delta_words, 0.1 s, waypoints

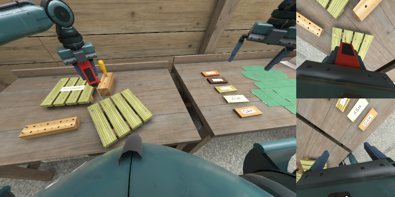R 392 186 364, -1 100 1, 84 1 -54, 110. L -257 250 371, 0 100 0, 82 0 58, 42. Base. Camera 503, 0 73 68, 100 0 0

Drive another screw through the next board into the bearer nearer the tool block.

R right 0 L left 1 up 2 near 1 tipaway 0 close 10 B500500500
